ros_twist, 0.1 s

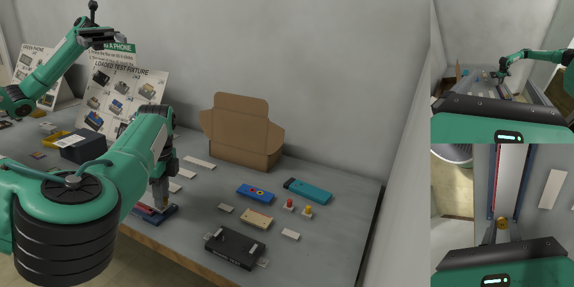R 568 -254 56, 0 0 -100, 76 65 -1, 25. L 605 173 380, -1 -100 -8, -100 1 -2, 110. Camera 317 -842 517, 52 73 -44, 82 -57 1

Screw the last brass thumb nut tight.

right_twist: {linear: {x: 0.002, y: 0.003, z: 0.000}, angular: {x: -0.02, y: 0.00, z: -2.01}}
right_gripper: {position: 0.000}
left_twist: {linear: {x: 0.000, y: 0.000, z: 0.000}, angular: {x: 0.00, y: 0.00, z: 0.00}}
left_gripper: {position: 0.110}
